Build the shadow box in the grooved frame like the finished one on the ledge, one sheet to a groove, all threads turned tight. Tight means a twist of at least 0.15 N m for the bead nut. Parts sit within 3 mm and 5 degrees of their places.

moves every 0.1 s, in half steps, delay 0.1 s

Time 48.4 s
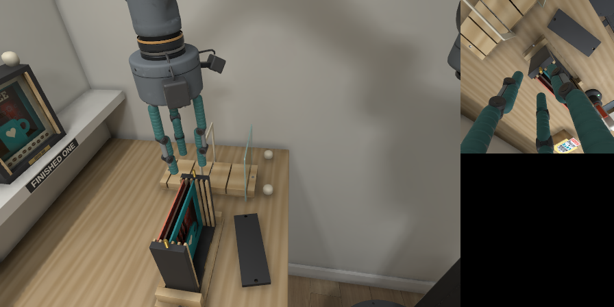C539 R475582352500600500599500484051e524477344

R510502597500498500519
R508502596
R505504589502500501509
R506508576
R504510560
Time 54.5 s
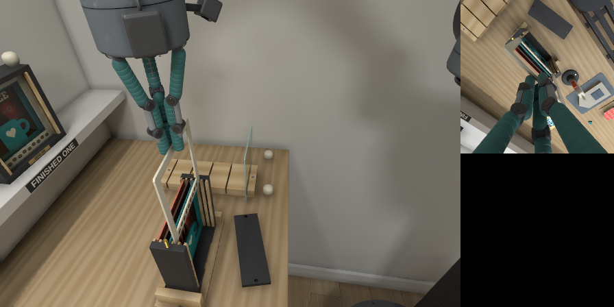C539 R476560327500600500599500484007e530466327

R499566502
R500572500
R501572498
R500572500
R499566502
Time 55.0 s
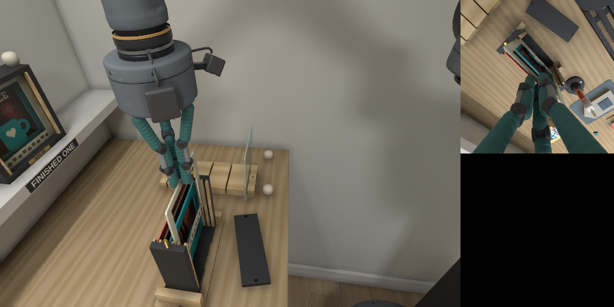C539 R476579327501600500599499484007e523474328

R499558502
R502542501
R502526501500500500510
R501512503500500500508
hold
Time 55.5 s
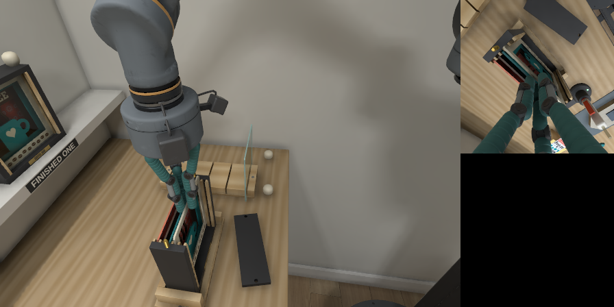C539 R476592327501600499599499484011e519479328

R500500500
hold
hold
hold
R500486500
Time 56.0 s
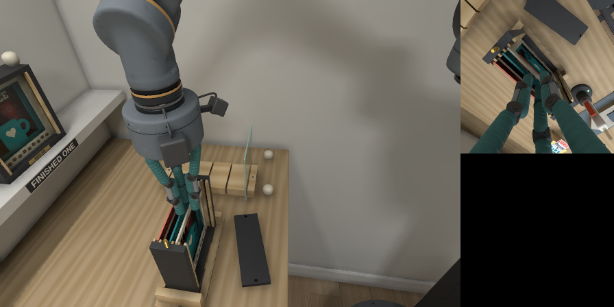C539 R476592327501600499599499484015e519479328

R503470507500500500511
R516458528
R528456551500500500523
R538472574
R545492588500500500522
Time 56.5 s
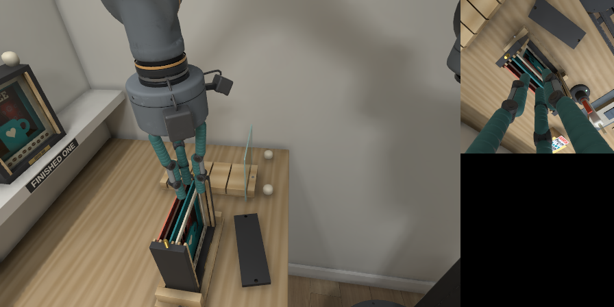C539 R480583335500600500599500485032e527472334

R548500591
R547500589500500500516
R547500589
R547502589501500498519
R547504589
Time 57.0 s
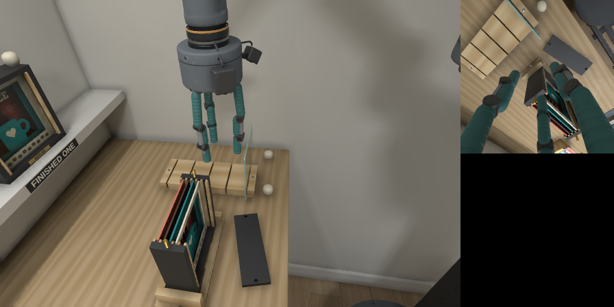C539 R493582360500600499599500484065e536469350

R544504582501498498507
R537506571
R530508555502500501500
R521512538
R513514524
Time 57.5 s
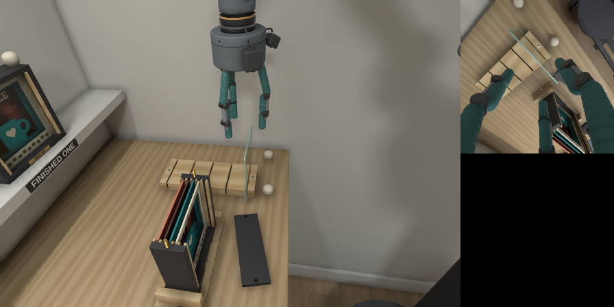C539 R503584380500600500599500485076e542470361

R504510512
hold
hold
hold
R501508498500500500492
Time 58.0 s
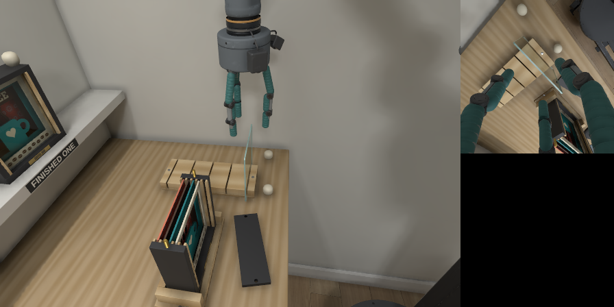C539 R504586382500600500599500485076e542471363

R501516498500500500481
R501520498
R502520497500502500477
R502520497
R501522498500500500484
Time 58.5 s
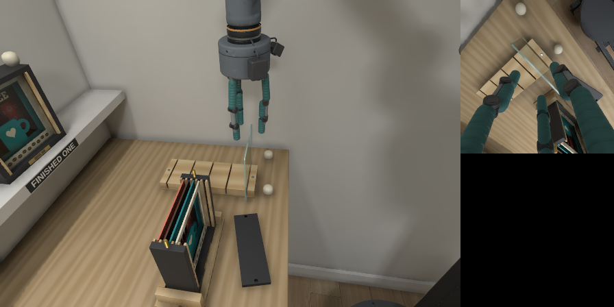C539 R504591382500600500599500484047e540474363

R500522500500500500500
R500522500500500500485
R500520500
R500516500500500500468
R500510500
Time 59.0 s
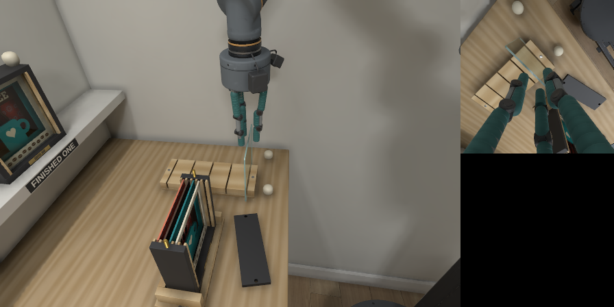C539 R504596382500600500599500485026e537477365

R500506500
hold
hold
R500488500
R500470500
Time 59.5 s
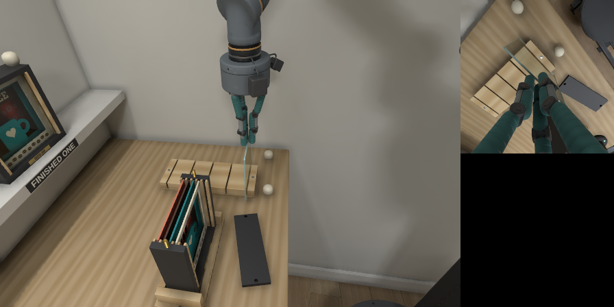C539 R505597382501600500599499484008e537477364

R500442500
R501420498
R501406498
R498402496
R494400487e537464478
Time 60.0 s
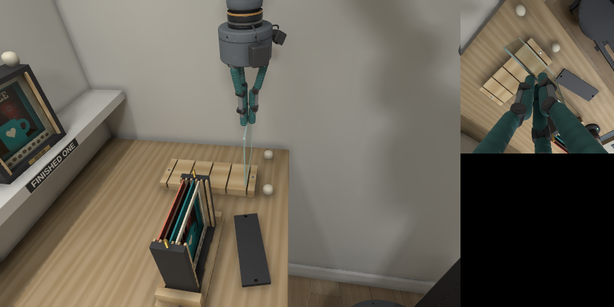C539 R504578382500600500599500484007e546465359

R488404477
R482412464
R474422450
R464438432
R461454421
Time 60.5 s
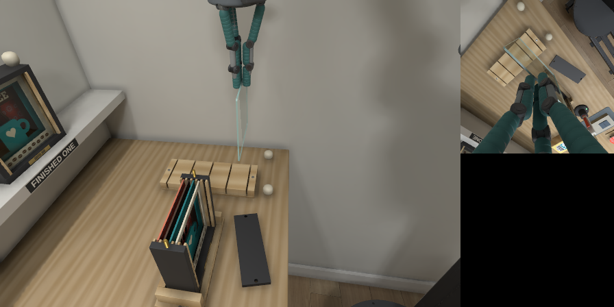C539 R500553372500600500599500484007e551459350

R458472414
R456486411
R454496410
R456502411
R456504413
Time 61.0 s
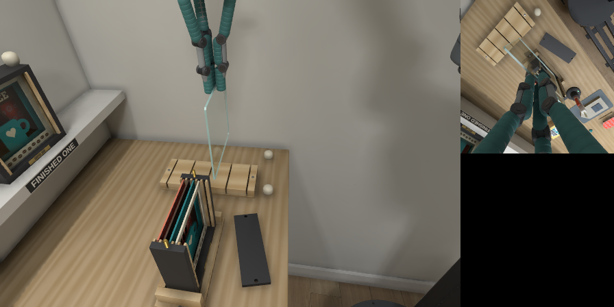C539 R488548348501600500599499484007e543459337

R460506418
R467510431
R473512447
R483516466
R490518482
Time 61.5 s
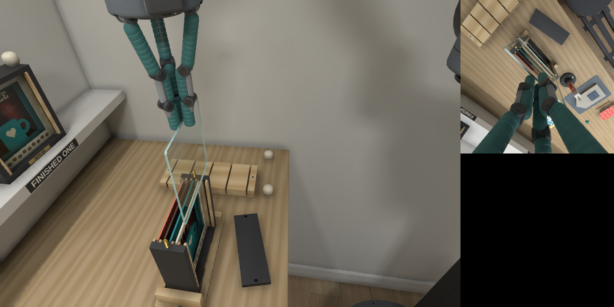C539 R479551328501600500599499484007e535462327

R496512491
hold
hold
hold
R502508501
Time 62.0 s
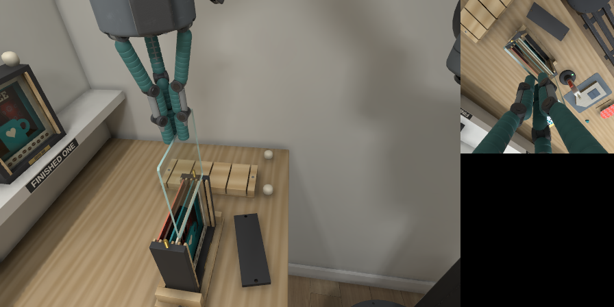C539 R478553327500600500599500484007e535462327

R502516501
R500518500
R500518500
R500518500
R502522501
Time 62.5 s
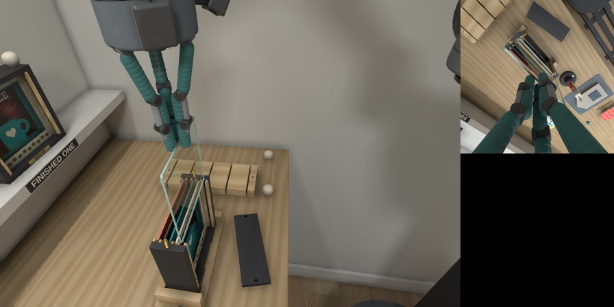C539 R478557327500600500599500484007e533463327

R499536502
R499554502
R499566502
R500572500
R502572501
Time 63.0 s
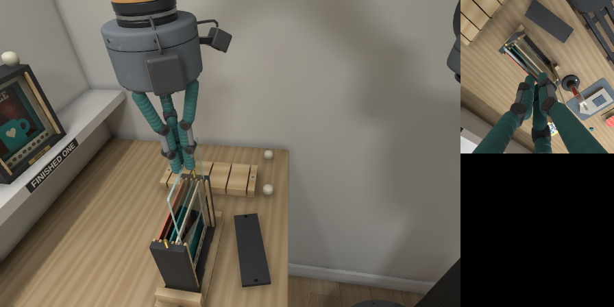C539 R478571327501600500599499484007e528469328

R502572501
R499566502
R499558502
R501542503
R501526503500500500510
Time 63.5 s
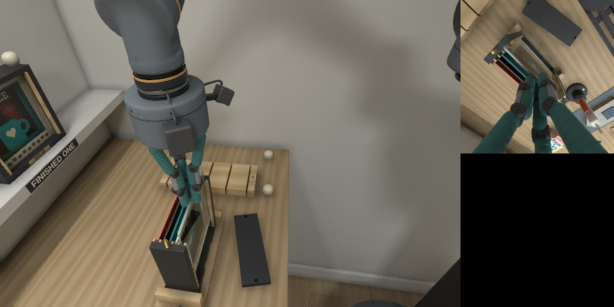C539 R478590327501600500599499484007e521476328

R502510501500500500507
hold
hold
R500500500
hold
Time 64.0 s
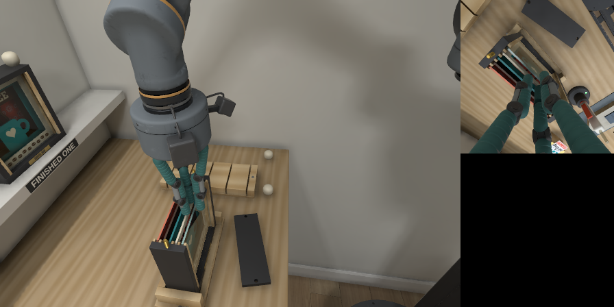C539 R478592327500600500599500484014e521477328

hold
hold
R502484501500500500503
R506468501500500500516
R523460504500496500500
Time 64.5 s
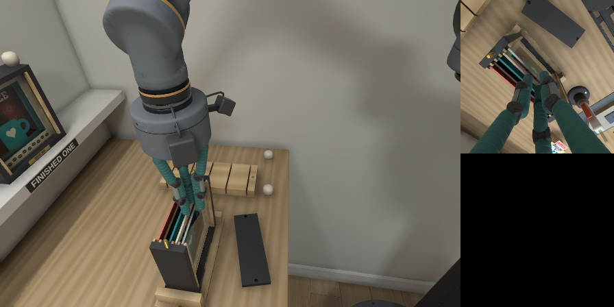C539 R478589327500600500599500484017e523475328

R542460508500494500524
R556474512500492500500
R563494515500490500521e543478518
R559518514501490498500
R553538513499490497523
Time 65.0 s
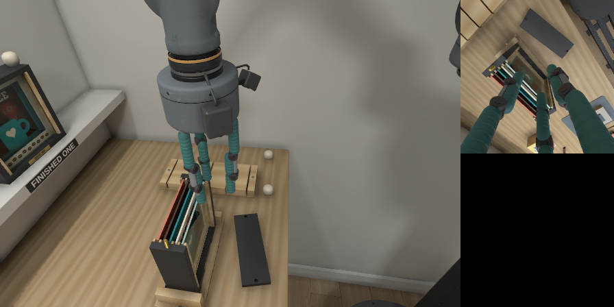C539 R491583330499600500600501492051e534467332

R539554509498490499500
R525562505500490500520
R519566504501490498500
R512568503500490500522
R508568502500488500500
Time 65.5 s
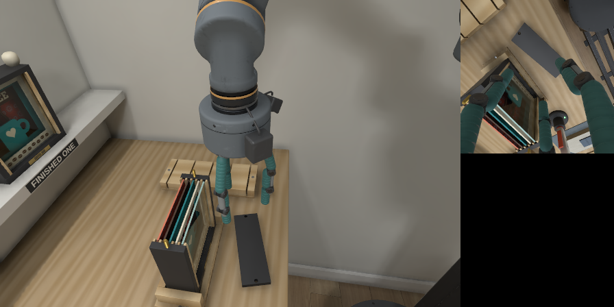C539 R500599332501600500600499501085e528475333

R504568500500490500516
R502568501500492500500
R500566500500494500500
R500554500
R499538502501498503500
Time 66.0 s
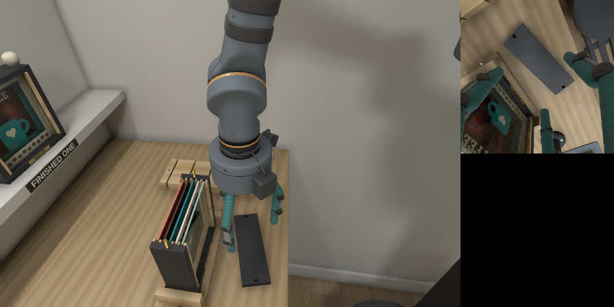C539 R501618332501600500600499509105e519490333

R500520500
hold
hold
hold
R500512500
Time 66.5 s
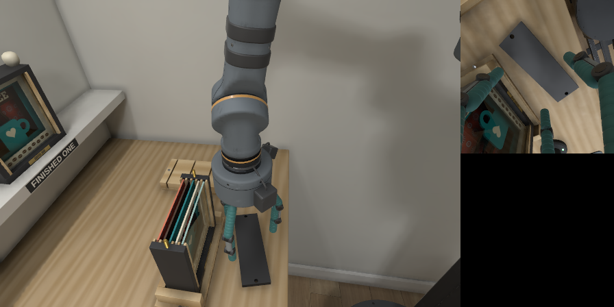C539 R501622332500600500600500510105e518492333

R500528500500500500496
R498540499
R499544497500500500490
R499538497
R500528500500500500472
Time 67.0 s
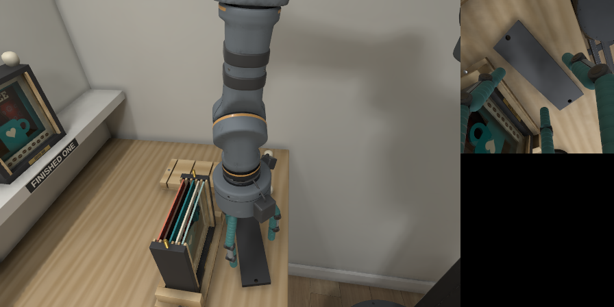C539 R501631332500600500600500510095e515501332

R500516500
R500506500
hold
hold
R500488500
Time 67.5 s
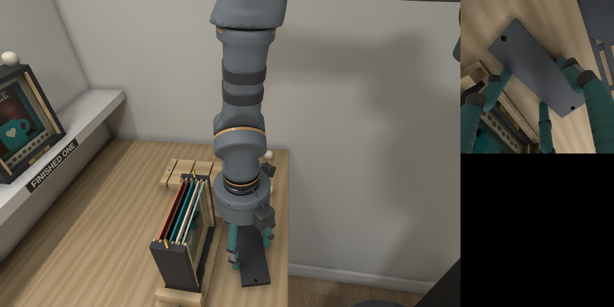C539 R501634332500600500599500510081e514503332

R500472500
R500448500500502500500
R500426500500506500500
R500410500498508499500
R501406498498510499500
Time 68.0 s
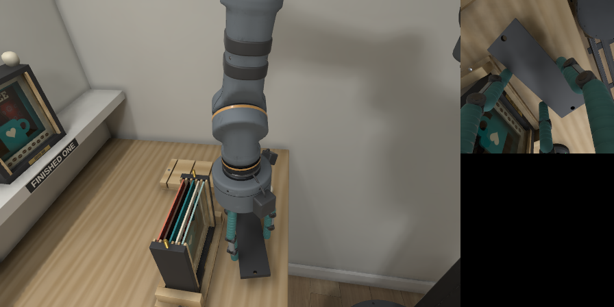C539 R501621332500600500600500507080e520488333

R498404499501512498500
R494404499501512498500
R485406498499512497500
R477410496499512497500
R459416494500512500500
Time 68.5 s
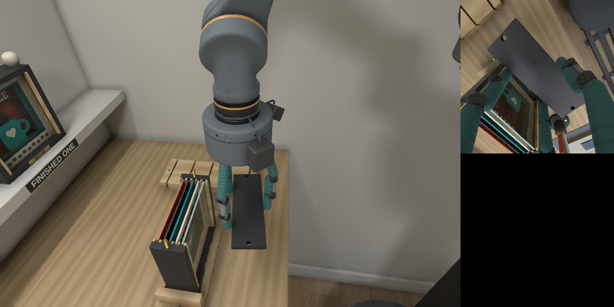C539 R499594332500600500600500496080e531469332

R442428491500512500500
R421456488500512500500
R408482487500510500500
R411502489500508500500
R426510491
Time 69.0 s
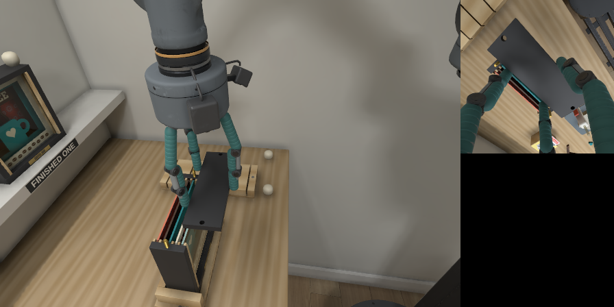C539 R480581329501600499599499486080e524472329

R452514495501502503500
R476516497
R489510498
hold
hold
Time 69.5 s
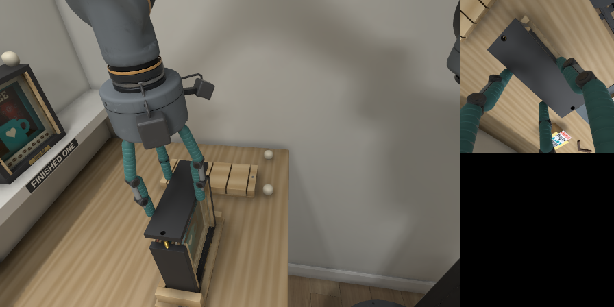C539 R471584328500600500599500484080e519477327

hold
R500506500
R500512500
R500514500
R500514500
R500514500
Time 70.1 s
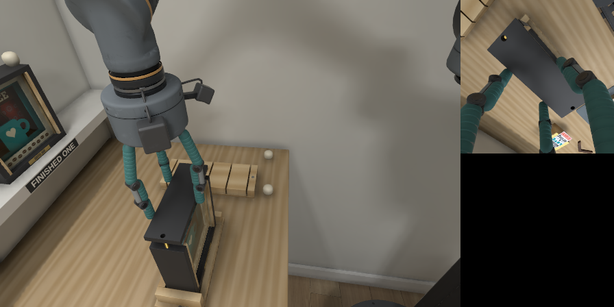C539 R471587328500600500599500484080e518479327

R500516500
R502516501
R500516500
R500508500
hold
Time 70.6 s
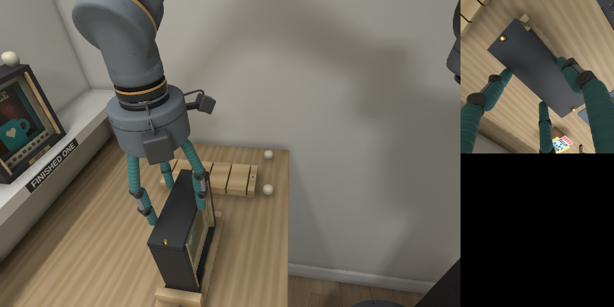C539 R471591328501600500599499484080e517481327

hold
R499500502500500500511
R500498500
R500498500
hold
